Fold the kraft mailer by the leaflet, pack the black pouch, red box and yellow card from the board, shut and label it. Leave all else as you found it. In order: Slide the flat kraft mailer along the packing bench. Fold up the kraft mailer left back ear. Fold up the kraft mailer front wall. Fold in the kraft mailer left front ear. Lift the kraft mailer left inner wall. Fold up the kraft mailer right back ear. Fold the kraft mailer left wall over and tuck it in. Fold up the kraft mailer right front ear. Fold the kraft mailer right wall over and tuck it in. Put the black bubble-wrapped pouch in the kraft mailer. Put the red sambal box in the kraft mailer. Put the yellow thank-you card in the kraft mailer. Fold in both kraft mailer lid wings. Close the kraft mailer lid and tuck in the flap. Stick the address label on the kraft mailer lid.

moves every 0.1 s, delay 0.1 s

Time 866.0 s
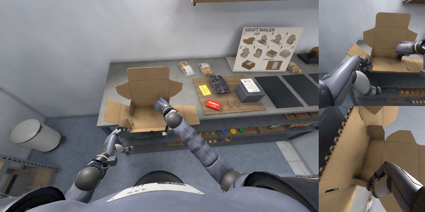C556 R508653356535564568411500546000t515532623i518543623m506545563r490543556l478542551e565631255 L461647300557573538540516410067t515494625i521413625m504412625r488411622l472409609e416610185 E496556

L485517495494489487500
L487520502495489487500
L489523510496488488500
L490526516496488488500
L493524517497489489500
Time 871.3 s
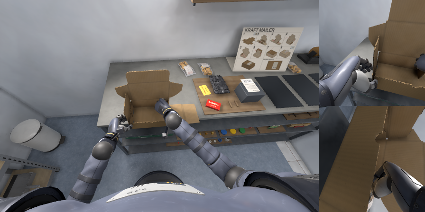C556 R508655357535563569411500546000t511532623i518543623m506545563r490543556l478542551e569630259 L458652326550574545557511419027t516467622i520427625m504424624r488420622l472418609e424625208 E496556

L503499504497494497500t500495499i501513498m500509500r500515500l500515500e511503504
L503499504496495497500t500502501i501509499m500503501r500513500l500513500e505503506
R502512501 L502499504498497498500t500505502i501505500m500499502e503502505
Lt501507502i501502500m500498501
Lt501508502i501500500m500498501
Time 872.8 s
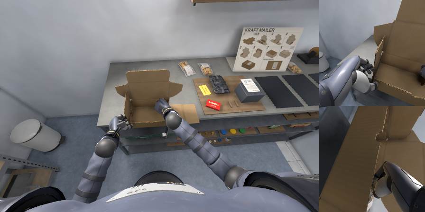C556 R508655357536563569411500546000t511532623i518543623m506545563r490543556l478542551e570629259 L457652327548574548567505426033t514479624i521431625m504432625r488436622l472434609e431627209 E496556

L498499502512495507500t501508500i500488500m500488500r500485500l500485500e515497487
L499498501512498508500t501506500r500488500l501489499e510496488
L500498501512500508500t501504500l500493499e512496489
L501499501511501508500t501502500r500497500e513497490
L502498501510503508500l500499500e507497493
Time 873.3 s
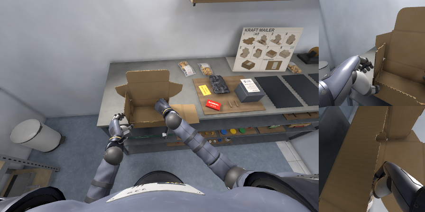C556 R508655357535563569411500546000t511532623i518543623m506545563r490543556l478542551e569630259 L456650328534565568569532435057t515490624i521418625m504418625r487418622l472415609e439625201 E496556

L502498502510505508500e503498495
L501498502509505508500e505498496
L501499502507505508500t501499500e503499497
L501499503504505508500t501498500e490500501
L502499503502505508500e477501505
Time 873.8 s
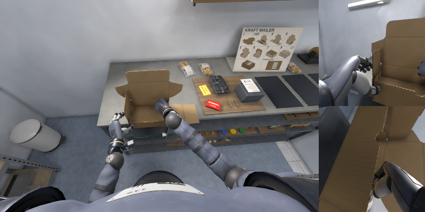C556 R508655357535563569411499546000t511532623i518543623m506545563r490543556l478542551e569629259 L457648328531558575557552436058t515491624i521418625m504418625r487417622l472415609e439624200 E496556

L502498504502505509500t500497500e472501507
L501499503501504507500e476500507
L501500503501502503500t500496500
hold
Lt500496501i500500501
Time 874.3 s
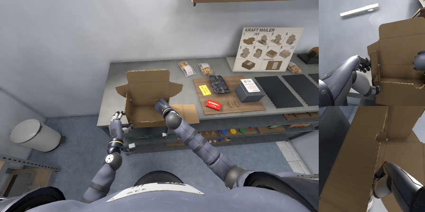C556 R508655357536563569411500546000t511532623i518543623m506545563r490543556l478542551e570629259 L458647329529560575547559434058t515491624i521418625m504418625r487417622l472415609e430624202 E496556

hold
Lt500496500
Li501501500
Lr500505500l500505500
L501500503499503503500t501494499i501503499m500502500
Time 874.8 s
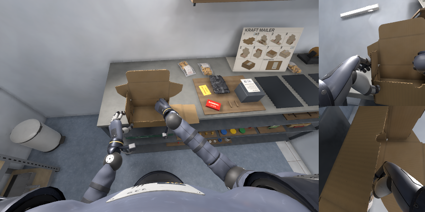C556 R508655357535563569411500546000t511532623i518543623m506545563r490543556l478542551e569629259 L458647329529559575547559434056t515489625i520417626m504418625r487417622l472415609e430624202 E496556

L503500504499509507500e476498508
L505500504500514510500t500494500i500504500m500503500r500503500l500503500e463496514
L506500505499515511500t500497500r500503500l500503500e456494519
L507500505497515512500m500502500r500503500l500503500e450491527
L509501505496514513500t500499500e446487535
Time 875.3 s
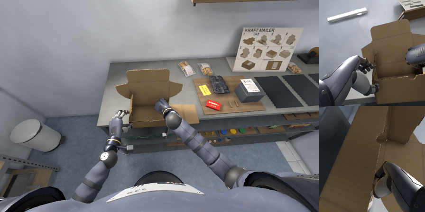C556 R508655357536563569411500546000t511532623i518543623m506545563r490543556l478542551e570630259 L459647330534565568523564427050t515485624i519420625m504421625r488424622l472422609e411622210 E496556

L510501505495512513500i502501500
L509502505493511514500
L509503505492511515500t501500500
L508504505492511515500
L507504504491511515500
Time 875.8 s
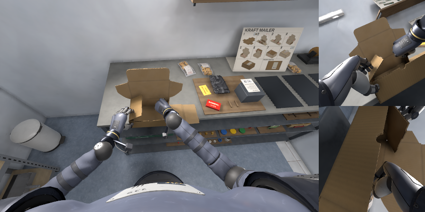C556 R508655357536563569411500546000t511532623i518543623m506545563r490543556l478542551e569629259 L463647331527580554491558419051t515486624i520418625m504422625r488425622l472423609e389612232 E496556

L506505504491511514500t500499500
L504506504490511513500
L503505503490513511500m501500501
L502506503490514509500
L500507503489514508500
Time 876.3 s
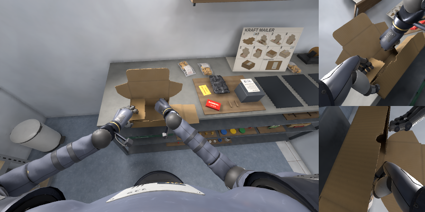C556 R508655357535563569411499546000t511532623i518543623m506545563r490543556l478542551e569629259 L465648331517591538464541416051t515486624i521420625m503421625r488425622l472423609e381604248 E496556

L499506502490512507500
hold
Lm500501500
L499507501498501500500
Lt499500500
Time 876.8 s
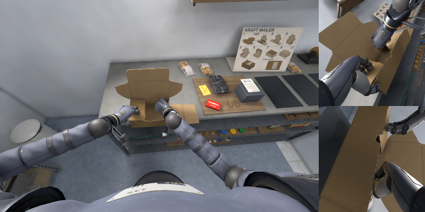C556 R508655357535563569411499546000t511532623i518543623m506545563r490543556l478542551e569629259 L464648331513596526448529420051t516486624i521420625m504420626r487425621l472423609e378596258 E496556

hold
L500508502497500500500t500492500i500503500m500503500
L500512501494499502500t500483498i500508499m500505499
L501516501492499503500t500483497i500508499m500505499
L501519501492500503500t500483497i500509499m500507499r500505501l500504500
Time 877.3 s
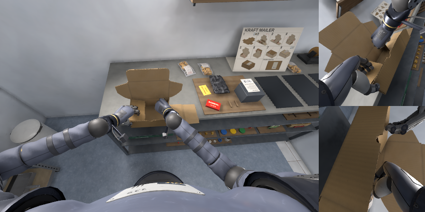C556 R508655357535563569411499546000t511532623i518543623m506545563r490543556l478542551e569629259 L464649331512596524447527419043t516481624i521424625m504423625r487425621l472423609e378595259 E496556

L500519502492499503500t500487497i500507499m500507499r500504500l500505500
L498516503492499503500t499495500i500503500m500505500r500502499l500501500
L497517503492499503500r500502499
L497517503493498503500i500500501m500502501l498501500
L497517502493498503500t498499500r500501500l497501500
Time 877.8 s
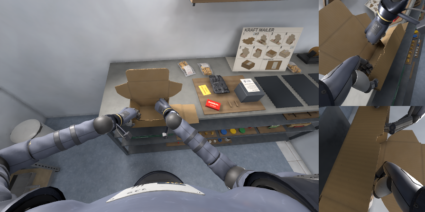C556 R508655357535563569411499546000t511532623i518543623m506545563r490543556l478542551e569629259 L465655330507599513446515417024t517471623i521432624m504431624r488424621l476422609e380596264 E496556

L497516502493498503500t498500500
L498514502493498503500m500501500e505499510
L498513502494498503500t499501501
L498511502495499502500t499502501i500499500
hold
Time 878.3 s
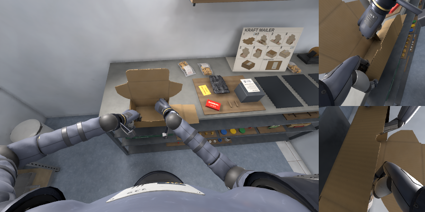C556 R508655357535563569411499546000t511532623i518543623m506545563r490543556l478542551e569629259 L466661329501600503446503416024t516472624i521433625m504433625r488425621l475421608e383597268 E496556

Lt499504500i500497500m500498500l497502501
Lt499507500i500493500m500492500
Lt499499500i500500501m500499500
L496505500498502500500t500503500i500498500m500497500r500502500l497504500
L493505497498508500500t500504500i500497500m500497500r500499500l497502500
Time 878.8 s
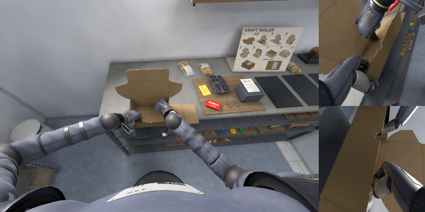C556 R508655357535563569411499546000t511532623i518543623m506545563r490543556l478542551e569629259 L466662329500600502446501416034t515477624i521428625m504428625r488425621l475421609e384597269 E496556

L491504495499514499500l497502501
L490504494499516499500l497503501
L489503495499516500500m500499500l497504501
L489503497499516500500t500501500l498505500
L489503499499517499500l498505500
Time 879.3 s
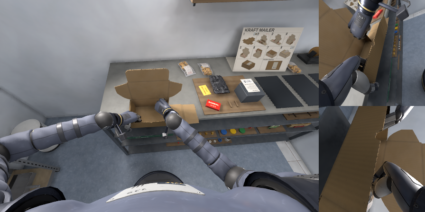C556 R508655357535563569411499546000t510532623i518543623m506545563r490543556l478542551e569629258 L462663326499600501426500433041t515481624i521425625m504425625r488424621l472420609e379590270 E496556

L488503500499517499500l499505500
L489503503499516500500l499505501
L493503509499514500500i501504500
L497503515499514500500
L499502518499514500500
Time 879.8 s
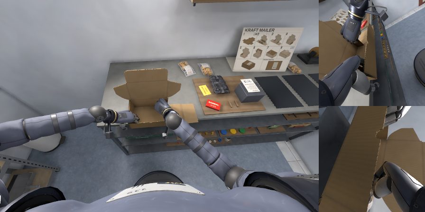C556 R508655357535563569411499546000t510533623i518543623m506545563r490543556l478542551e569629259 L458663327500600501409500459042t515481624i521424626m504425625r488424621l472424610e378581276 E496556

L500502519499514500500i499500500l499501500
L500503520500514500500
L501503523500513500500i500499500l500500499
L501504525500512500500l501498499e518505518
L501503522500510500500l502497500
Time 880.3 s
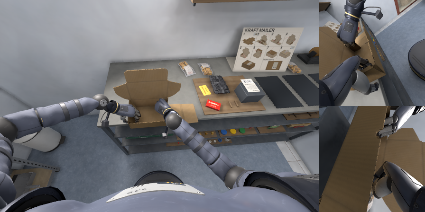C556 R508655357535563569411499546000t510533623i518543623m506545563r490543556l478542551e569629259 L458664337500600500401500485042t515481624i521425626m504425625r488424621l471425610e385582284 E496556

L501502512
L500501504
L499501501500500500500
hold
hold
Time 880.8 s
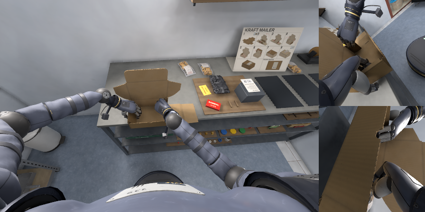C556 R508655357535563569411499546000t510533623i518543623m506545563r490543556l478542551e569629259 L459664342500600500400500494042t515481624i521424626m504425625r488424621l473422610e389583289 E496556

hold
hold
L500502502i499501499
hold
Li499502500
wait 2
L497501500500503500500t500495500i501499500m500505500r500504500l500503500
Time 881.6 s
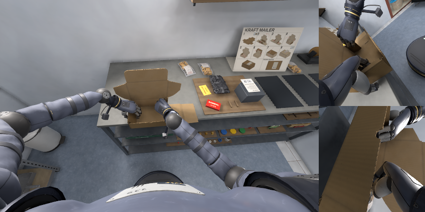C556 R508655357535563569411499546000t510533623i518543623m506545563r490543556l478542551e569629259 L459665342500600500400500494042t515481624i520425625m504425625r488424621l473422610e389583289 E496556

L495501499500506500500
L496501499500505500500t500495500m500500501r500504500l500503500
L499501500t500496500m500499500r500504500l500503500
Lt500496500r500504500l500504500
Lt500496500r500499500
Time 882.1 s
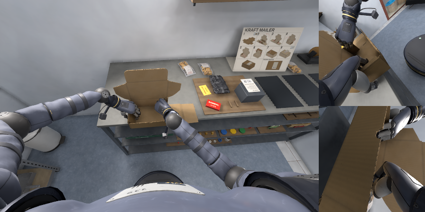C556 R508655357535563569411499546000t510533623i518543623m506545563r490543556l478542551e569629258 L457665341501600501400501500035t515475624i521424625m504426626r488429621l473427610e389584288 E496556

Lt500496500r500499500l500504500
Lt500496500l500504500
Lt500496500l500505500
Lt500497500l500505500
Lt500497500l500505500
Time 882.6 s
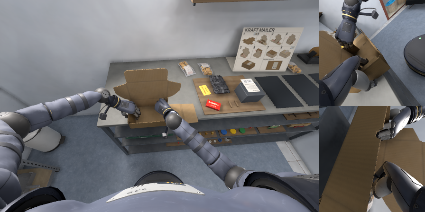C556 R508655357535563569411499546000t510533623i518543623m506545563r490543556l478542551e569629259 L457665341501600501400501500029t515469624i521424625m504425626r487428621l473433610e389584288 E496556

Lt500497500l500501500
Lt500501500l500497500
Lt501488496i500507499m500505499r500501500l500493499
Lt503474489i499515497m500508497r500503500
Lt504466483i499519495m500511496r500505499
Li499515496l500501500
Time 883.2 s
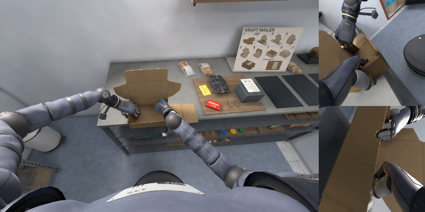C556 R508655357535563569411499546000t510533623i518543623m506545563r490543556l478542551e569629259 L457665341500600501400500500019t516463623i521429625m504430624r487430621l473429609e389584288 E496556

Lt502476488i500512497m500505500r500504499
Li500512497m500504500
Lt501477488i500513496m501505499r500502500l500502500
Lt501475487i499513496m501505498r500502500
R502510499t506525491i504480488 Li499513496m500505498
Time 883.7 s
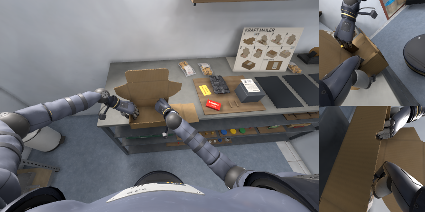C556 R508655357535563569411499546000t510532623i518543623m506545563r490543556l478542551e570629259 L456665341500600501400500500005t517456621i521435624m504436623r487435620l473430609e389584288 E496556

R502507499t502508498i501494497 Li499513496m500505498r500502500l500502500
R502504499t500499500i500501500 Li500514496m500506498
R501503500t501498500i500502501 Lr500502500
Rt502498500i500502501 Li500515495m500507497l500501500
Rt502497500i499504501m500500501r500500501 Lt501476488r501503499l500501500
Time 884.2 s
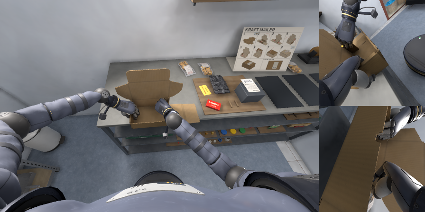C556 R508656356536564568411501546000t508529623i518545623m506545563r490543556l478542551e570629258 L457665341500600501400500500004t516454621i521435624m504436623r487437621l473433609e389584287 E496556

Rt504489500i498519501m500499505r500497503l500499501 Lm501508497
Rt505485500i497523501m500500506r500498506l501498505
Rt506487500i498519500m500500506r500499504l500499504
R500499499t505492500m500501504r500500506l501499506 Li499516495m500509497l500501500
R500499498t502500501m500500502
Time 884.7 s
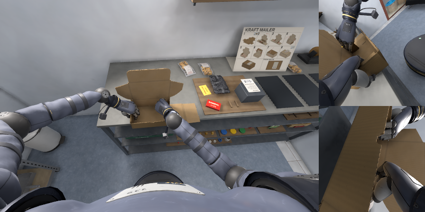C556 R508656356536564568411501546026t514514623i515566625m506544569r490540561l478540554e570629258 L457665341501600501400501500003t516454622i521435624m505436623r488437621l473434609e389584287 E496556

Rt499504501i500501500m500500502r500500504l501499504
Rt498506501i500501500
Rm500500502l500500501 Li499517494m500510496r500503499l499501500
Rt499504500
Rm500499501
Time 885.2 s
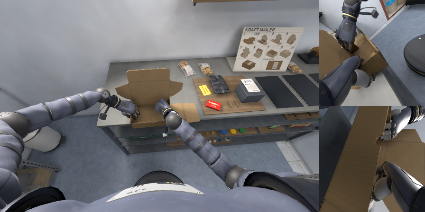C556 R508656355536564568411501546026t515516625i515570625m506544572r490540566l479539559e570629258 L457665341501600501400501500003t516454622i521435625m504436624r488437620l473435609e389584287 E496556

Rm500499501 Lt501476487l500502500
Rt500503499
R497494494t501506499i501496499
R492485485t502516497i502485497m500500498r500500498l500500498
R490476480t502526493i503475492m500500497r500500497l501500497
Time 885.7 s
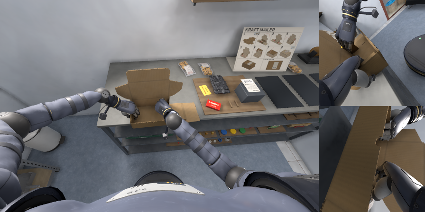C556 R508654354536564568411501546019t515522624i516568625m506543574r490540566l479539559e569630256 L457665341501600500400501500003t516454622i520435624m504437624r488438620l473437609e389584287 E496556

R491468482t503527491i504475490m500500497r500500497 Lt500477488m501510495
R491463484500500503500t499491503i498514504m500500502r500500502l500500502e497500502
R490462485499501508500r500500502l500500502e503498508
R490471483499502512500r500500502e502499501 L500500502500503500500
R489485481499503516500r500500501l500500501e498503486 L500499504500508500500
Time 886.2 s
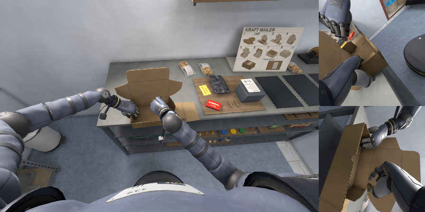C556 R503638345532567567412496546008t516530623i518564625m506543573r490540565l479539559e569630257 L457665341501600501400501500003t516454622i520435624m504437623r488438620l473437609e389584288 E496556

R488495479498503518500e497504476 L500498504500511500500
R488497479498503518500e503501480 L499497504500512501500
R488498480499503518500e506500482 L499499504500508501500
R488498480499503518500e502501475 L500502502500504500500t499478488i501517494r500501500
R488498479499503518500e497501470 L500503500
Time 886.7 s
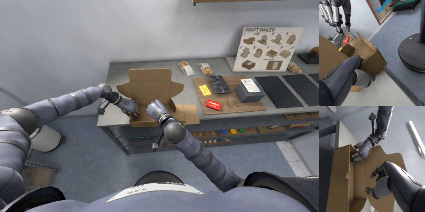C556 R495633334512576564420469552016t515525624i515569626m506544574r490540566l479539560e570631247 L457664343500600500401500517003t516454622i520435625m504438623r488439620l473437609e393584291 E496556

R487498479499503518500e501500475
R484500481498504518500e498499478
R481503483498505518500e493499479
R471509488497506516500e476501478 Lt498478489i499516494m501510495r500502500
R461515494496508514500e456502478
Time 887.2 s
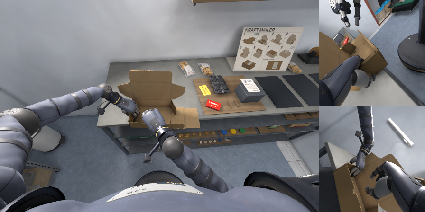C556 R486633323490578562439446558016t515525624i515569626m506544574r490540566l479539560e568631233 L457665343500600500402500518003t516455622i522435625m504437623r488439620l473437609e394585291 E496556

R453519499496509512500e451501489
R451520501495509510500e457500504 Lr500503499
R465514502496507507500e471499509
R486506501e488499505
R498501499500501501500e499500501
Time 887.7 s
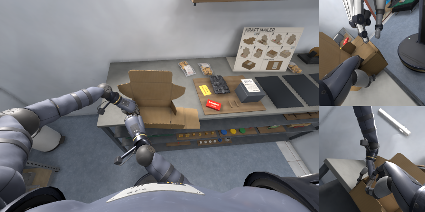C556 R464642322482580558461441570016t515525624i515569626m506544574r490540566l479539560e547631230 L457665343500600500402500518003t516455622i521436624m505438623r488439620l473437609e394585291 E496556

Re501500501
R501500500
hold
hold
hold
